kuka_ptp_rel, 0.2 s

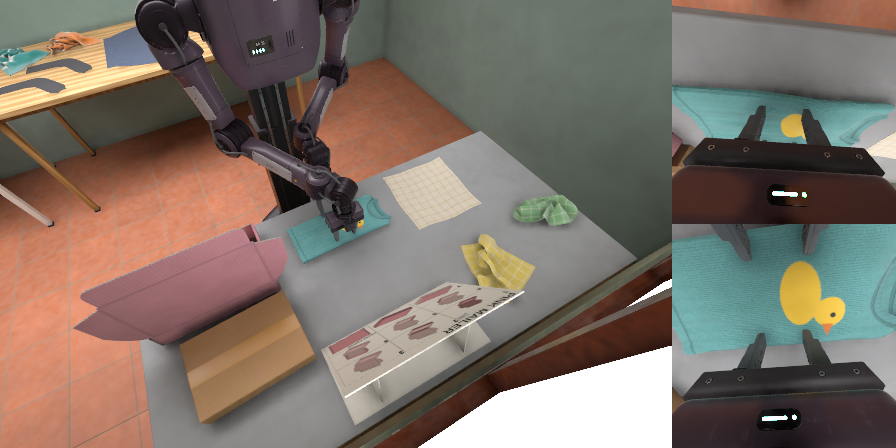R joints 12 -7 -34 69 -6 -83 40, 438 31 34, 0 0 -100, 0 100 0, 52. L joints -20 4 -45 99 48 -53 -4, 329 32 34, 39 0 -92, 0 100 0, 52. Torso joints 870. Base. Camera 925 -208 885, -52 22 -83, 45 89 -4

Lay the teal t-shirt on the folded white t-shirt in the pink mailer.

R: PTP_REL {A1 0.45, A2 -0.18, A3 -0.14, A4 -2.15, A5 0.18, A6 1.69, A7 -0.04}
L: PTP_REL {A1 0.03, A2 -0.56, A3 0.82, A4 -1.79, A5 -1.93, A6 1.14, A7 1.35}
